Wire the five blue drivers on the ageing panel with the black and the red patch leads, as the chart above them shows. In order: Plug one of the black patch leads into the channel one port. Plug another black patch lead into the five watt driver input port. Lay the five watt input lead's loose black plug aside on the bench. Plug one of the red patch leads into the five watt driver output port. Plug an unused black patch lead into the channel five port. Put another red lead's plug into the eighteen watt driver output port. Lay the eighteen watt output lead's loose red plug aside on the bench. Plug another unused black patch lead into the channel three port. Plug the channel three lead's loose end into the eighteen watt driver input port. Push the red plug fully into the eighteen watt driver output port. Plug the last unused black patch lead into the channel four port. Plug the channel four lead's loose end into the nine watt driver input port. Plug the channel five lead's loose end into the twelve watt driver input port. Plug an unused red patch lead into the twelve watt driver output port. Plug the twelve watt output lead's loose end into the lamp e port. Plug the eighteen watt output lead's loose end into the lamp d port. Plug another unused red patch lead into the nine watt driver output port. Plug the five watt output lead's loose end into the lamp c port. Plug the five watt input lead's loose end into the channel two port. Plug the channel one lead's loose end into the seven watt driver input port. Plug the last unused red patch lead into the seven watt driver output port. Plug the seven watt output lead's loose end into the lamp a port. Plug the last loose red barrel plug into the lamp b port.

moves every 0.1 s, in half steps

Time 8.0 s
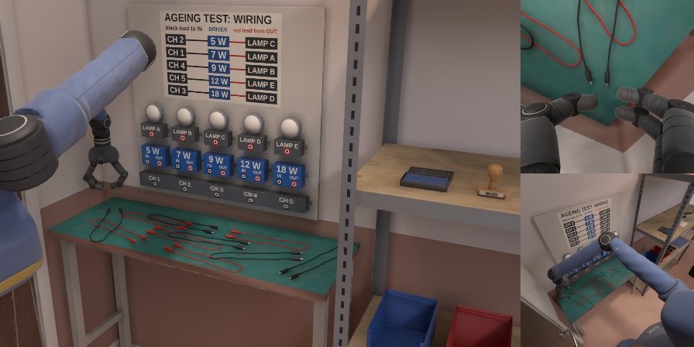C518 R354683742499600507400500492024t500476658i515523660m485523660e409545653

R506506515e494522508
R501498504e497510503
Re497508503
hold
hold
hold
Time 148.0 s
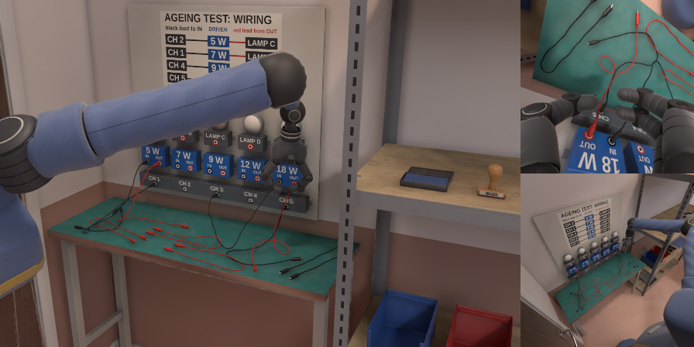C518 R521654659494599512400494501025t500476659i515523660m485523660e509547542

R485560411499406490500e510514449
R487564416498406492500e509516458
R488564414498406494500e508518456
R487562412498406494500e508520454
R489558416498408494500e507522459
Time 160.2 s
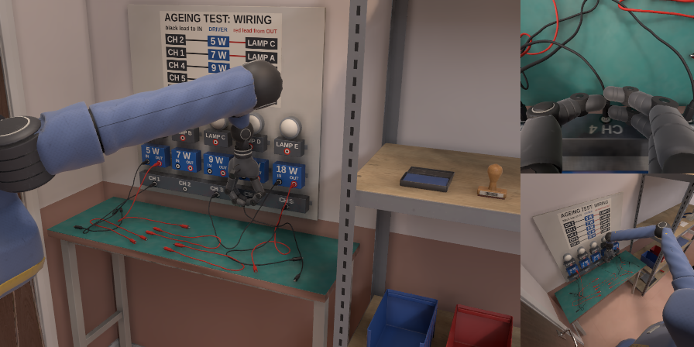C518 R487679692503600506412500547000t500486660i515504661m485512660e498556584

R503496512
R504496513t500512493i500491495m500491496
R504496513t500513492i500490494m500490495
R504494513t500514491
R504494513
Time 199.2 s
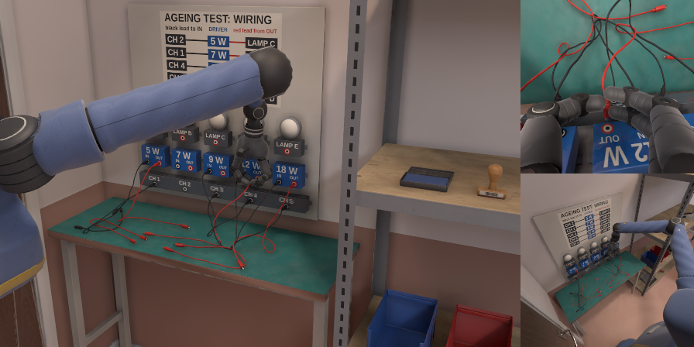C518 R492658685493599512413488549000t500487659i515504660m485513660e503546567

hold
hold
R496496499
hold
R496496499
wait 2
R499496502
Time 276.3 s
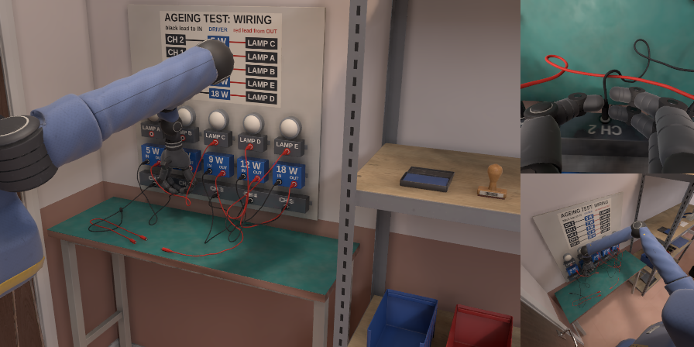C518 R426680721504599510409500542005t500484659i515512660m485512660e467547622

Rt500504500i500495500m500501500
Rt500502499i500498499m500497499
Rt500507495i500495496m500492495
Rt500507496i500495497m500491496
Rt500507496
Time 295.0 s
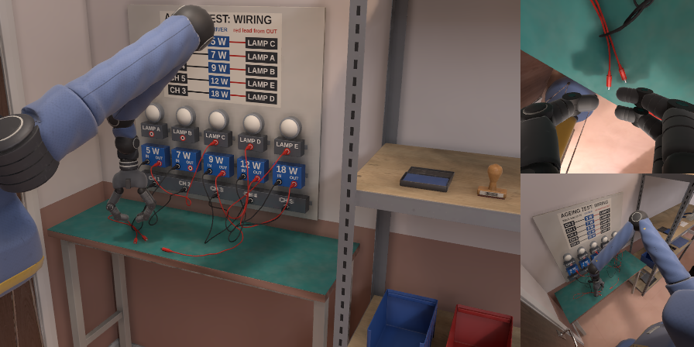C518 R394686671501600491599500511022t500477658i515521660m485522660e454526623

R502528493501498498500t500502500i500499500m500498500e529556506
R505550488503496495500t500502499i500498499m500498499e534582511
R505566482502496493500t500499501i500501501m500501501e535606515
R502564485500496494500t500502499i500498499m500498499e527598515
R499554490t500500501i500500501m500500501e512570513
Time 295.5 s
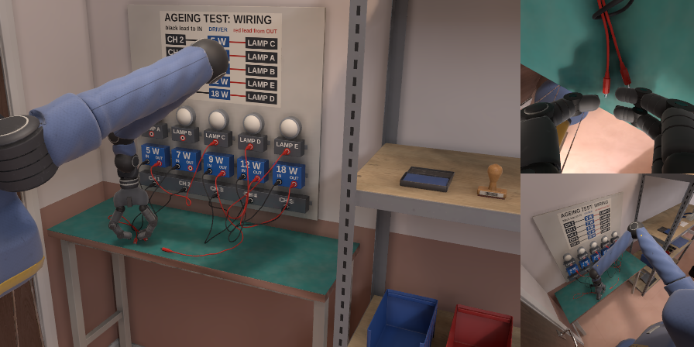C518 R396700668505600492599496514020t500478658i515520660m485521660e463547626

R496532493501498498500e501536510
R490514494
R482502497
R476500496
R472498496
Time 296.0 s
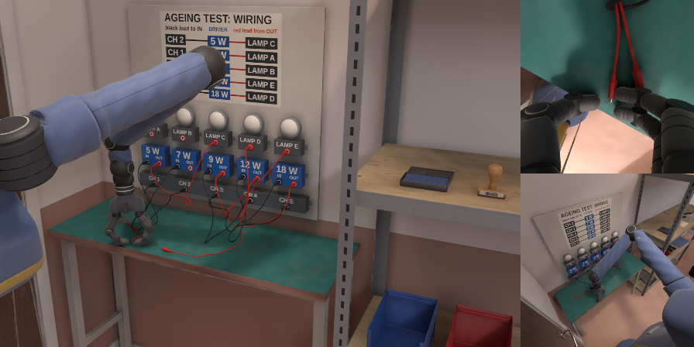C518 R392705667506600492599495514020t500478659i515520660m485521660e461552629

R470498496
R474498497
R482498497
hold
hold
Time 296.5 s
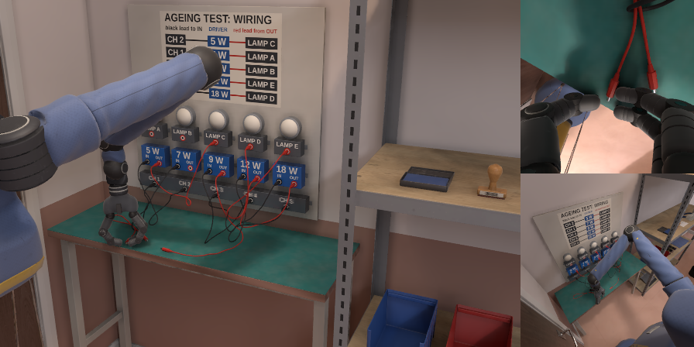C518 R388705666506600492599495514020t500478659i515520660m485521660e459553631

R500496500
hold
hold
hold
hold
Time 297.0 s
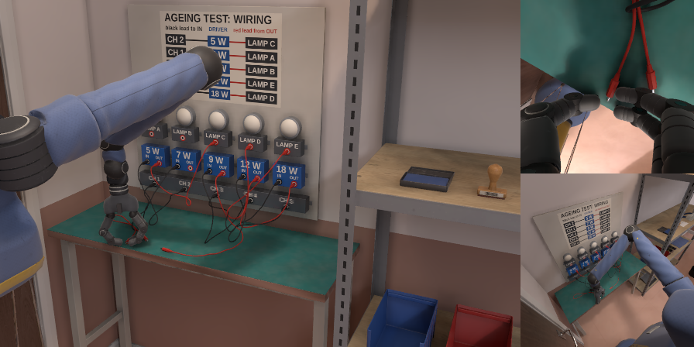C518 R388705666506600492599495514020t500478659i515520660m485521660e459553631

hold
R499498504500506500500
R501498510500510500500
R502498516500514500500
R502498520500518500500
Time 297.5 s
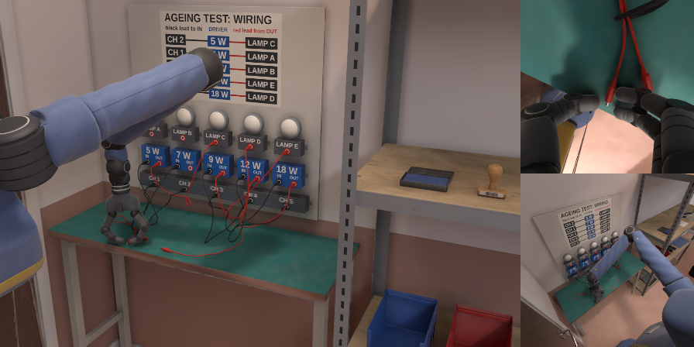C518 R389705669505600492600495506020t500478659i515520660m485521660e459554631

R502498522500520500500
R502498522500520500500
R502500520500518500500
R503502518501516502500
R501506510501510502500
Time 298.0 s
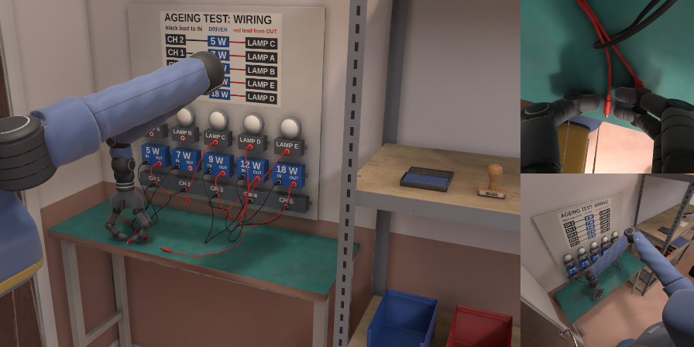C518 R390705675503600491599496488019t500478659i515520660m485521660e460556631

R499512504
R496512501500500500500t500505500i500496501m500495500
hold
Rt500505500i500496501m500495500
Rt500503500i500495500m500500499
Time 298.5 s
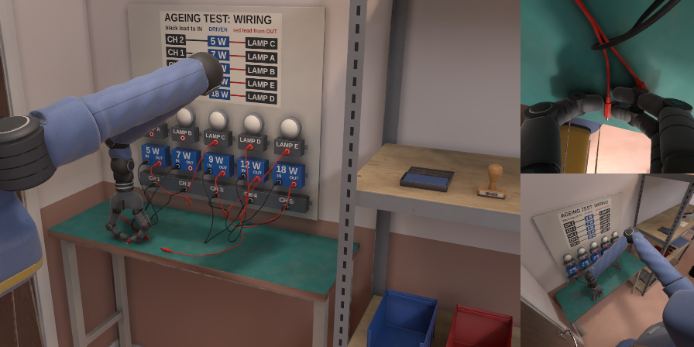C518 R390706675504600491599495487010t500483658i515516660m485516660e459557631

Rm500501500
Rt500502501i500496501
Rt500502501i500496501
Rt500503501
R499506496t500498501i500496501
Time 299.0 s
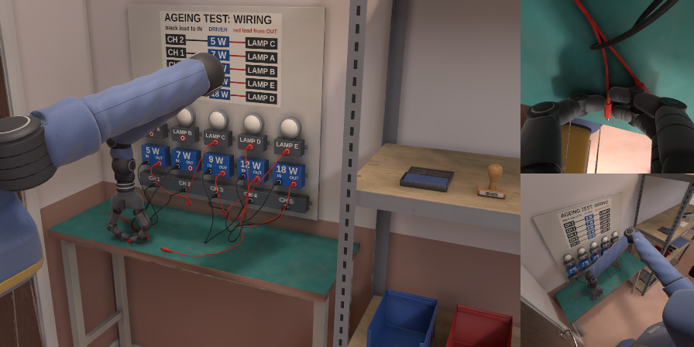C518 R390706675503600491599496487005t500487658i515511659m485517660e460557631

hold
Ri500496501
Ri500496501
hold
Ri500496501
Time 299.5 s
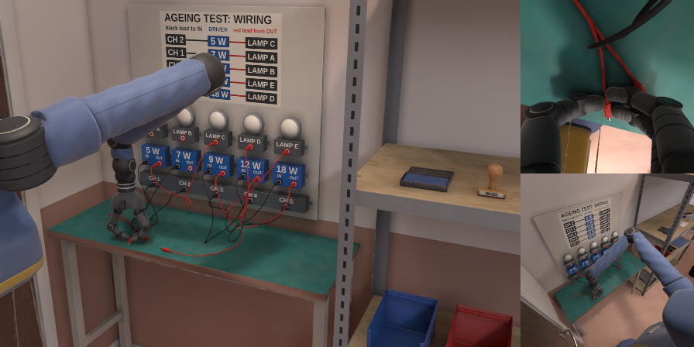C518 R390706675503600491599496487005t500485658i515507659m485517660e461557631

hold
R495506497i500496501
Rt500503499i500499500m500496499
Rt500508497i500496498m500493497
Rt500511494i500493496m500490495
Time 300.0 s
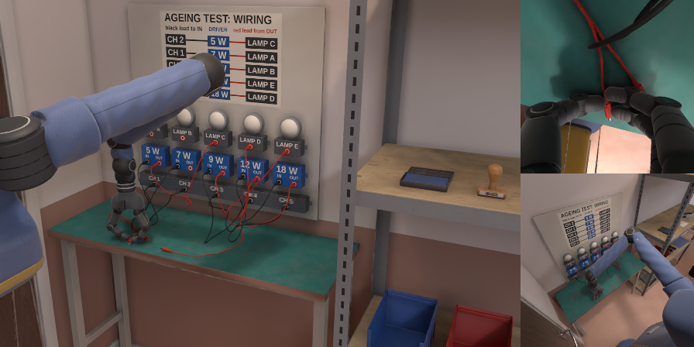C518 R390706675503600491599496487002t500486657i515505658m485516660e460557631

Ri500492496
R497500497t500508496i500494497m500492496
R497490497
R497472497i500493497m500491496
R495450497t500507497i500494498m500493497e503464489
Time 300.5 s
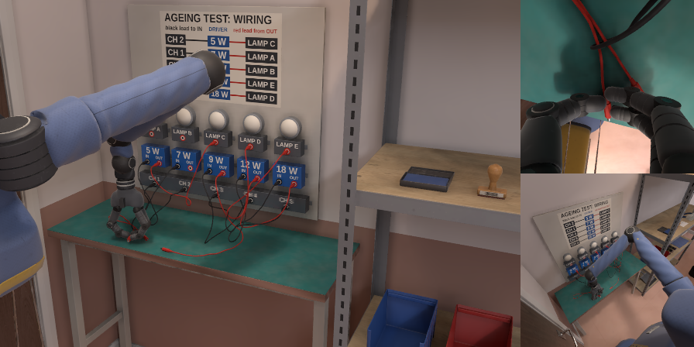C518 R390702675503600491599496488001t500487657i515505659m485515659e461556630

R496448499
R498462499
R498478501m500493497
R498490501
R498496499t500508496
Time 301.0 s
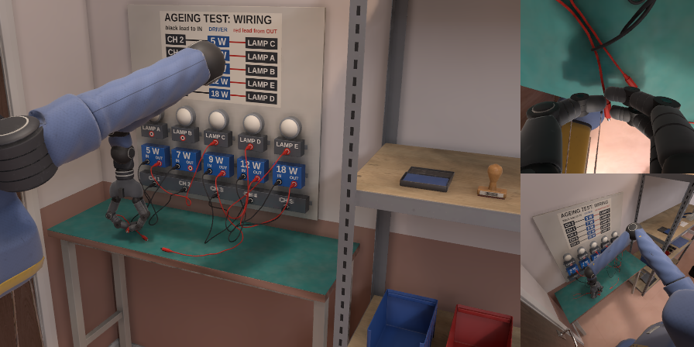C518 R390695675503600491599496488001t500487658i515505660m485515660e461549628

hold
hold
hold
hold
hold
hold
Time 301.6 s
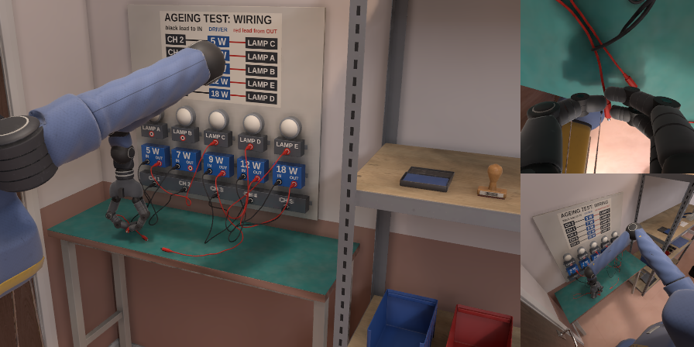C518 R390695675503600491599496488000t500487658i515505660m485515660e461549628

hold
hold
hold
hold
hold
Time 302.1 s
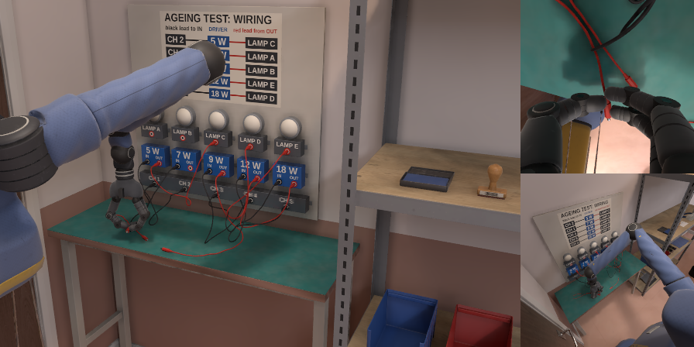C518 R390695675503600491599496488000t500487658i515505660m485515660e461549628

hold
hold
R497494488500504500500
R495490474500510500500
R495484454502520501500
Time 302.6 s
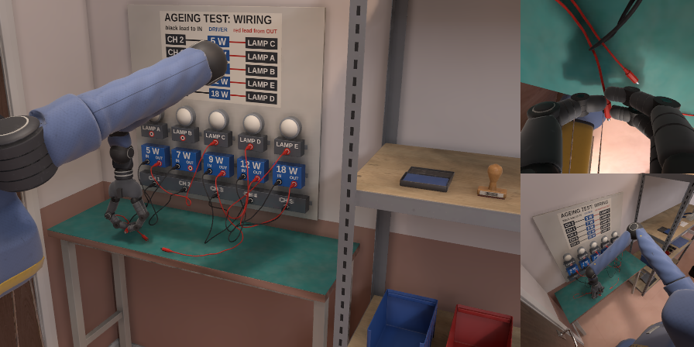C518 R389694671502600491598496482000t500487658i515505660m485515660e462549627

R492480436502528501500
R492476427502530501500
R491474426501532502500t500509495i500492496m500491496e537494462
R491474426499534502500t500510494i500491495e538492460
R489476426499532502500t500511493i500490495m500489495
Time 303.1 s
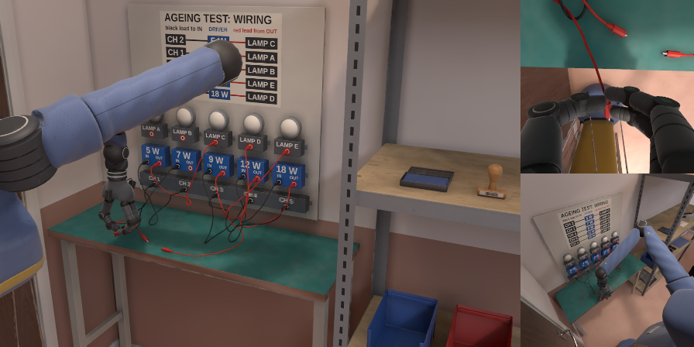C518 R387688651498600493588499453000t500487658i515505660m485515660e473547616

R491476426501532502500
R491476426499532502500
R489476426499530502500t500512493e531496462
R491478432499528502500e527494463
R494484450498522501500
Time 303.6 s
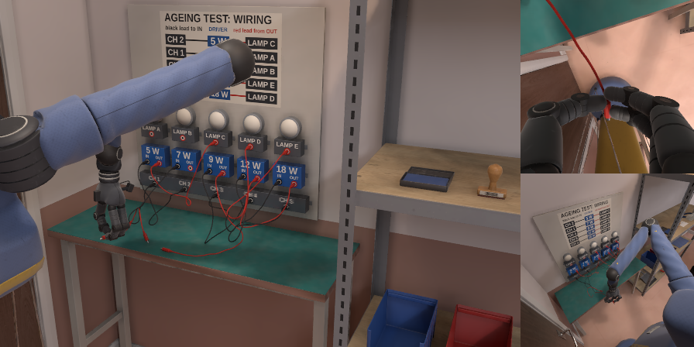C518 R386682632494600495571501430000t500488659i515504660m485515660e481546606

R495488468498514501500
R496494485498506501500t500511494m500490495
Rt500509495i500493496m500492496
R498498499498500501500
hold
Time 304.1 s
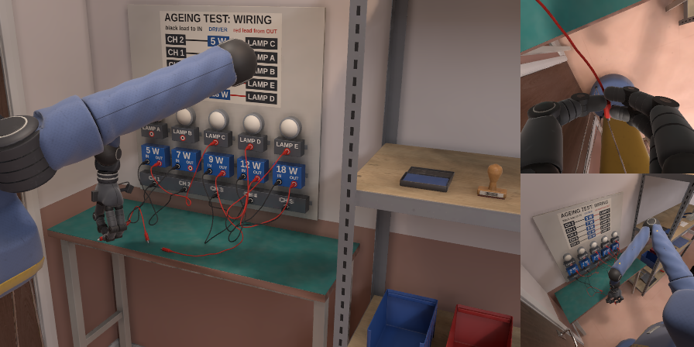C518 R385681629493600494568500427000t500488659i515504660m485515660e482546604

hold
hold
R496478501500504500500
R498454501499512498500
R499424502501532498500e507446465
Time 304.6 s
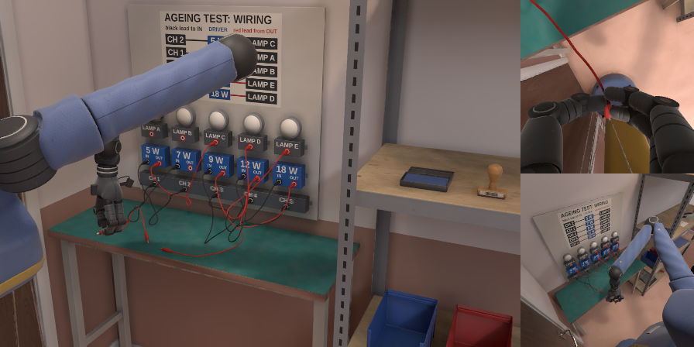C518 R386674629493600494562500422000t500488659i515504660m485515660e483542602

R502404506499556498500e509434450
R512416521499576498500m500491496e512450449
R524446541499586496500t500510493i500492495m500490495e518476460
R534472561498592499500t500512493i500491495m500489495e517500472
R539490572498592501500i500490494m500489494e517512481
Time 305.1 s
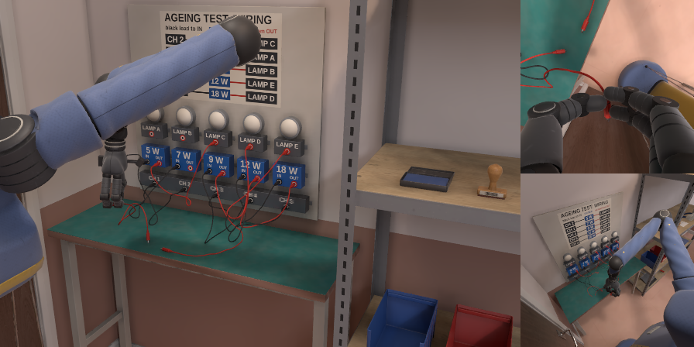C518 R392658640493600499490498401000t500488659i515504660m485514661e485531592

R541498571500592500500t500512492e517518487
R541498571500592500500e514520492
R539496570500592500500e513522494
R541498571501592502500e513524494
R541498571501590504500e512524497
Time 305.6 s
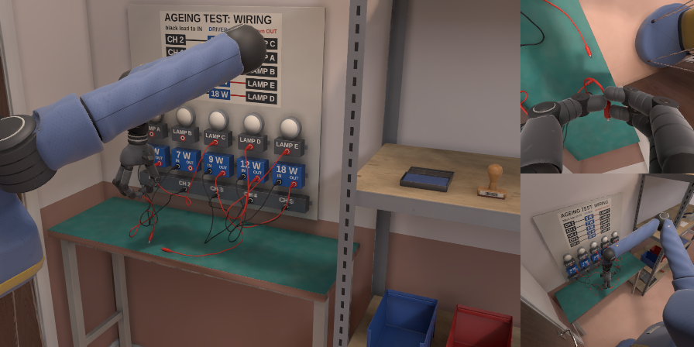C518 R405659661492600504416496446000t500488659i515504660m485514661e488536590

R543498577501592504500e509524502
R542498582501590504500e505526509
R544498587502590506500e502530514
R543496594502588506500e499528519
R543498594502582506500e496526522
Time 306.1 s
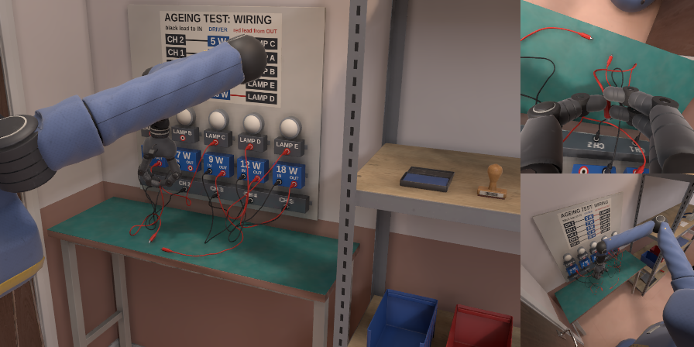C518 R418659685493599509405490528000t500488659i515504660m485514660e489542594

R541498594502564506500e488524530
R539496593501540504500e483518534
R538496589502520501500e476514540
R534498582e476510538
R523496560
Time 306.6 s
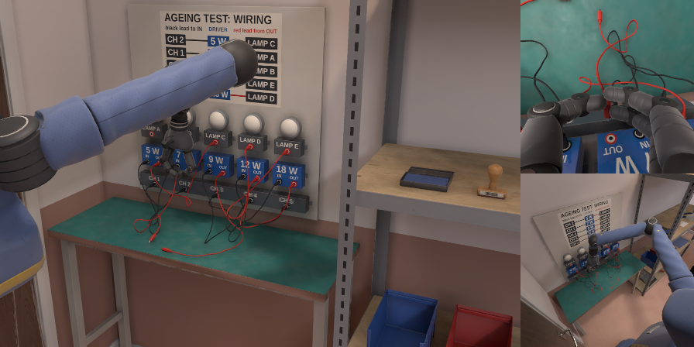C518 R429659710492599511416488553000t500488659i515504660m485514660e483546604

R515496537
R506496515
R499498502501500498500t500509494i500493496m500492496
Rt500509495
hold
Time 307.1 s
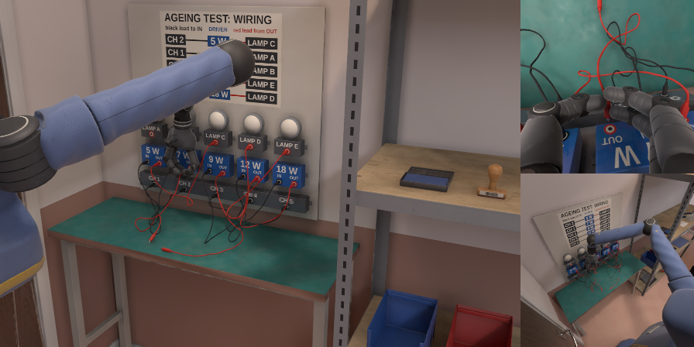C518 R431659713493599512416488553000t500488659i515504660m485514661e481546606

hold
hold
R496496499
hold
hold
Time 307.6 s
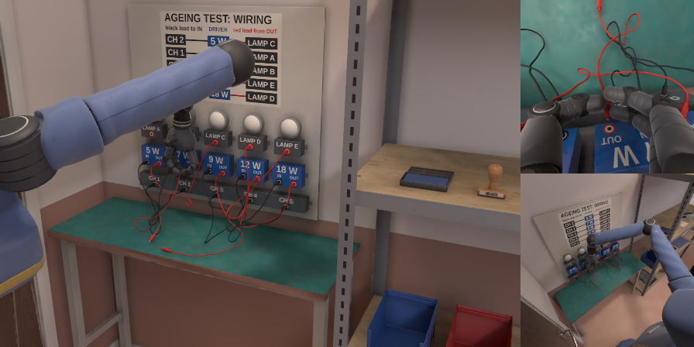C518 R430659713493599512416488553000t500487659i515504660m485514661e481546606

hold
hold
R499496502
R500496508
R503496512502498499500
R503496512
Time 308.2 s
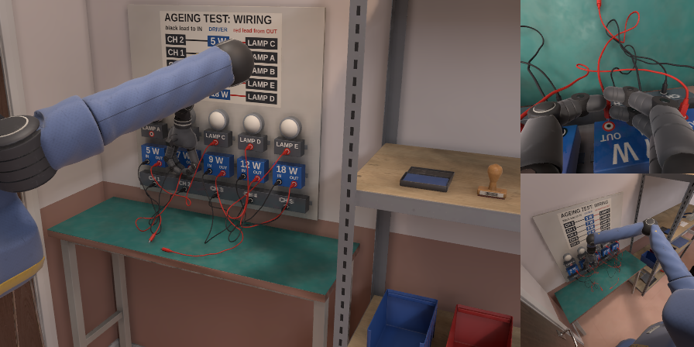C518 R431659715493599512416488552000t500487659i515504660m485514661e480546607

R503496510
R501496510
R503496512
R503496512
R503498510
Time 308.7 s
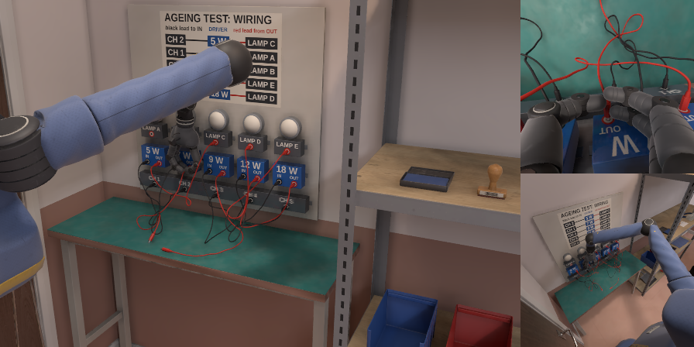C518 R432658718493599512415488552000t500487659i515504660m485514661e479546609

R504496513t500511493i500492496m500491495
R504496513i500491495m500490494
R506496513t500513492m500489494
hold
Ri500490494
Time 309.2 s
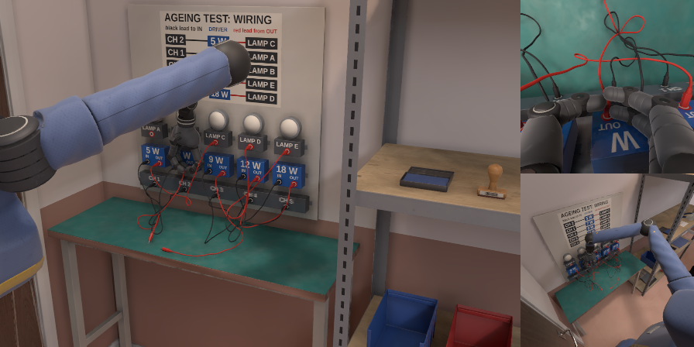C518 R433659720493599513415488551000t500487659i515504660m485514661e479547610

hold
hold
hold
hold
hold
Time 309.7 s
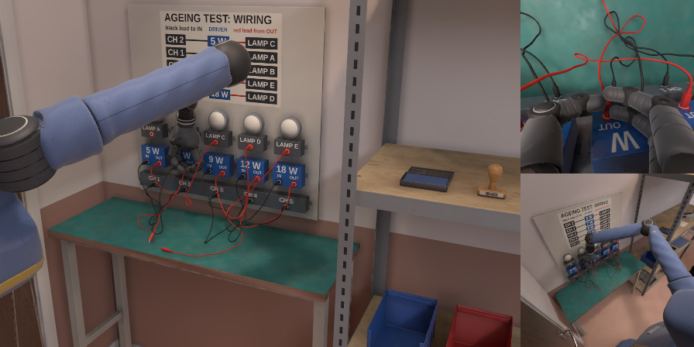C518 R433659720494599513415488551000t500487659i515504660m485514661e479547610

hold
R499496504t500511493i500493496m500491495
R499496502t500502496i500503498m500498497
Rt500493499i500512500m500506499
Rt500489501i500513500m500508500
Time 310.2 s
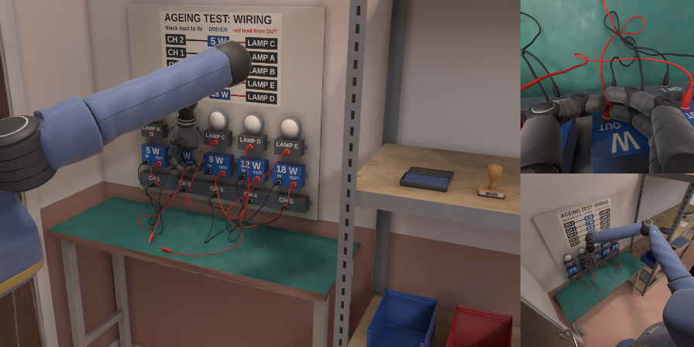C518 R433659720493599513415488551003t500486658i515508659m485515660e479547609

R498494501t500488502i500517501m500509500
Rt500494500i500510501m500509501
R496486499m500508501
R494478493m500507501
R487472477e503482489
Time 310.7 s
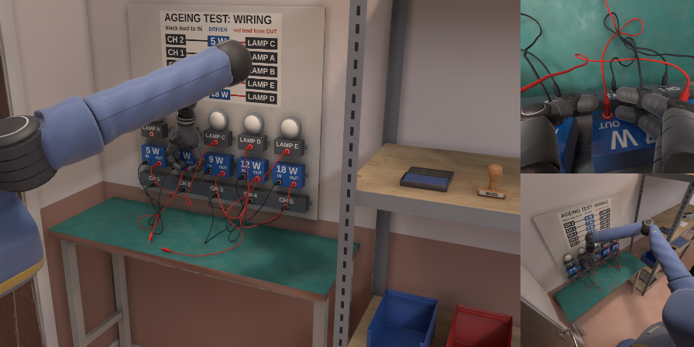C518 R433657719494599513415488551025t500476658i515522660m485525660e479546609

R477472455m500501500
R464480425m500497500
R454492403498496501500
R451500393499482498500m500497500e531494454
R448502392499464496500e523486458
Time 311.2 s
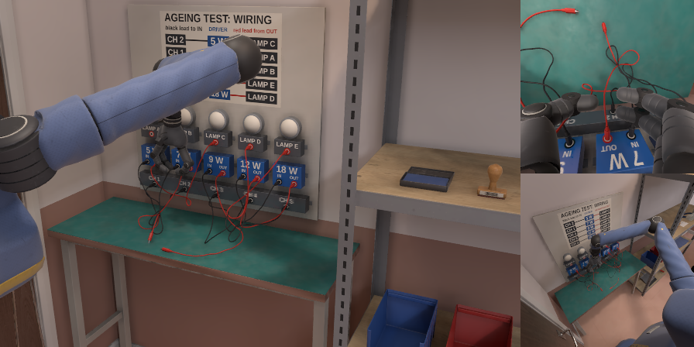C518 R423653698494599513412488547025t500476658i515522660m485523660e486542597

R450508404498438492500
R455518421497418490500
R467532451497408490500e495498505
R478540475498406492500e488500518
R482544487498404492500e484504525
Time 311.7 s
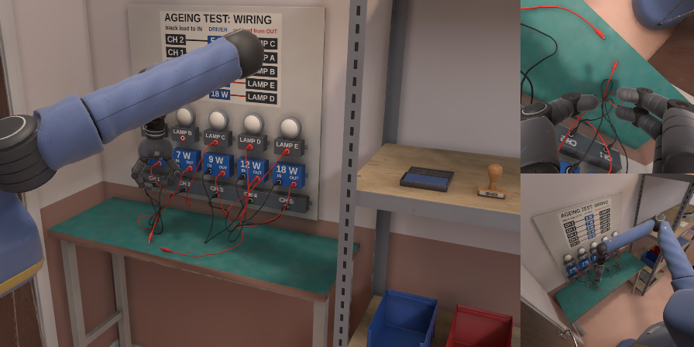C518 R414660680494600508404496473024t500476658i515522660m485523660e487539595

R483546490498406494500e483508528
R485546490498406494500e483508528
R483544490499406496500e483508528
R482546488499406496500e483508528
R483548490499406498500e483506528
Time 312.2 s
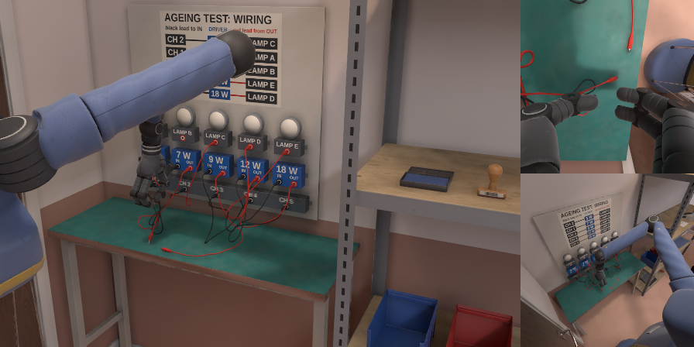C518 R410673677494600502454499411024t500476658i515522660m485523660e481540603

R485546490500404500500e481506528
R485544490500404500500e479506529
R487534491500408500500e477502527
R490524494501406502500e476494524
R493510498499408504500
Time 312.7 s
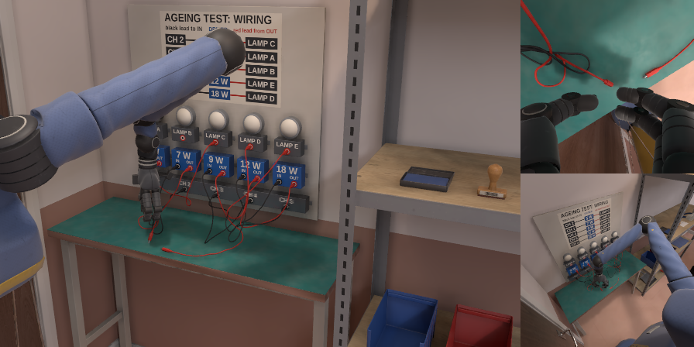C518 R406685675495600496551499414024t500476658i515522660m485523660e474539611

R496500499499416502500
R498496499499436502500e496504507
R498496499501460502500e512526499
R498498499501482502500
hold
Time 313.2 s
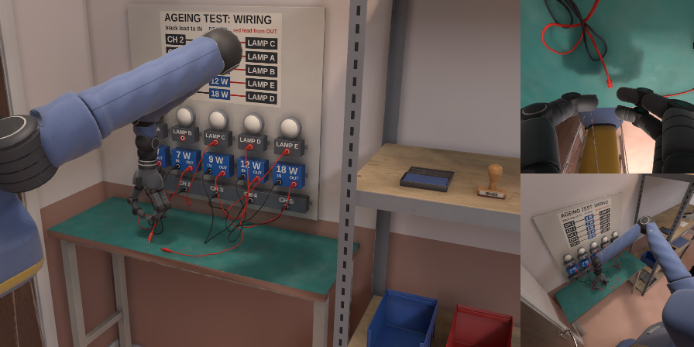C518 R406686675495600493587500450024t500476658i515522660m485523660e473540613

hold
hold
R498500501505498496500t500501500i500499500m500499500
R500502500511496495500t500504498i500496498m500496498
R499506498519496493500t500501500i500499500m500499500
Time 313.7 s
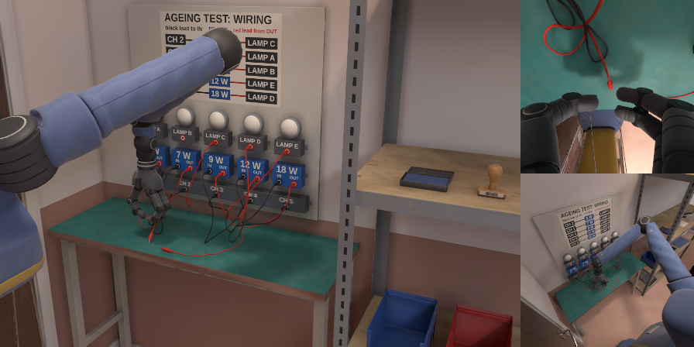C518 R406686675497600496587501451022t500477658i515521660m485522660e473539613

R501510498524494491500t500504498i500496498m500496498
R499510498528492490500t500500501i500500501m500500501e525528485
R500510500530492487500t500503499i500497499m500497499e534544482
R500512500530492487500t500499501i500501501m500501501e527538486
R500512500530494487500t500499501
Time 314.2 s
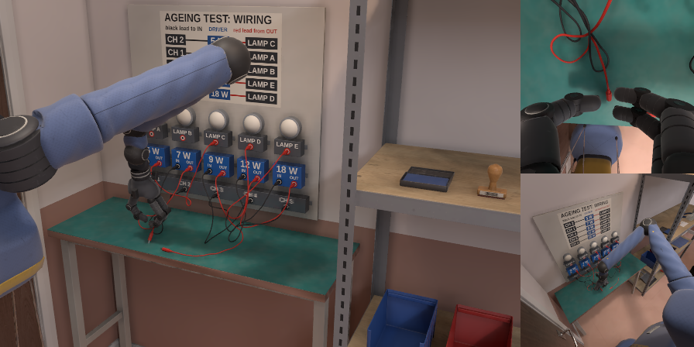C518 R407690676507597522591503458017t500480657i515519659m485519659e479545609

R500510500529494485500i500502501
R500512500529492485500e514542498
R500512500529492485500e522566496
R502514499529494485500e516558499
R500518500525494487500e508550506
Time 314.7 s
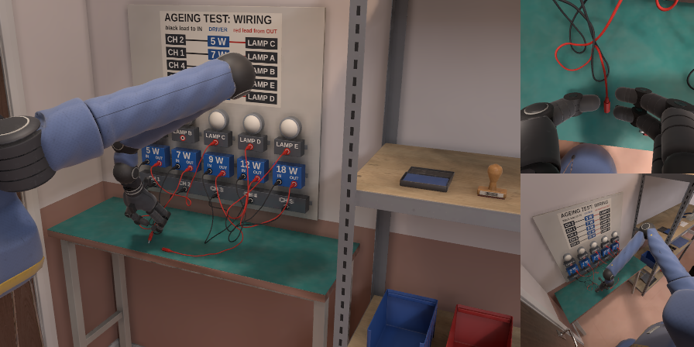C518 R408693677516588545593502464019t500478658i515520660m485520660e481556609

R498524499520496488500e513562501
R498526499511498495500e519566493
R499526498e523560485
R498518499502500499500e514542492
R498512499e509522493
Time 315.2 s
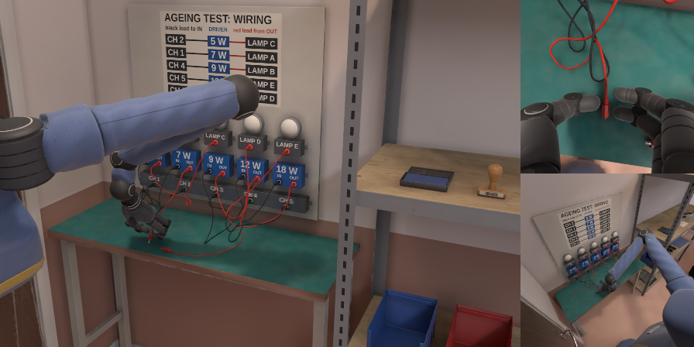C518 R409700677519581555594500467019t500478658i515520660m485520660e484569610

hold
hold
R498498499
Rt500505500i500495500m500495500
hold
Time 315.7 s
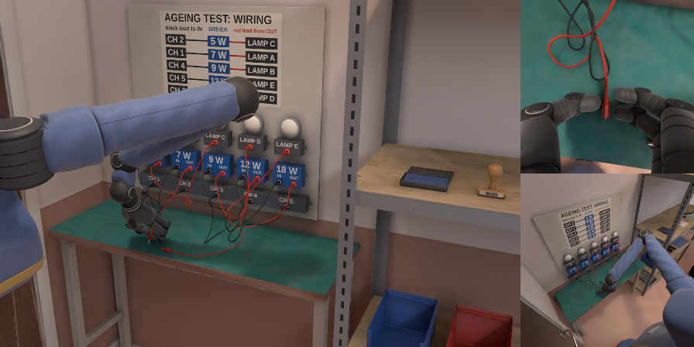C518 R409701677519581555594500467015t500481659i515518660m485518660e484570609

Rt500505500i500495500
Rt500504500i500495500m500495500
Ri500495500
Rt500503500i500495500m500495500
Rt500499500i500495500m500501500
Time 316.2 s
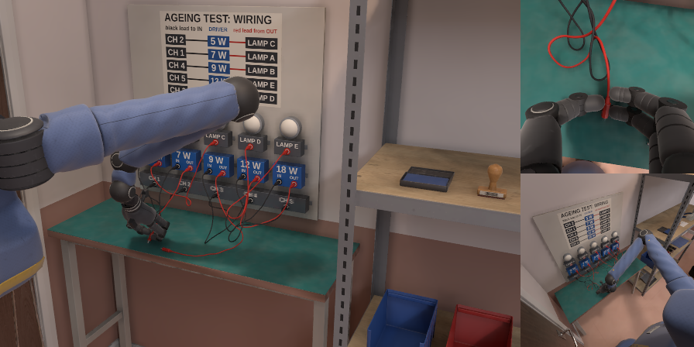C518 R409701677519581555594500467005t500485659i515512661m485513660e484570609

Ri500495500
Ri500494499
Ri500494500
Rt500501500i500499500m500499500
Rt500505498i500498498m500496499
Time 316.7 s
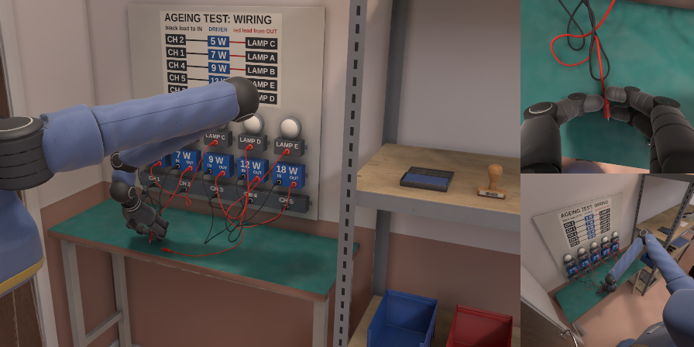C518 R409701677519581555594500467004t500484659i515506661m485515660e484570609

Rt500507497i500497497m500494498
Ri500496497
R498492499t500506497
R498482499t500507496i500495497m500494497
R496468499t500506497
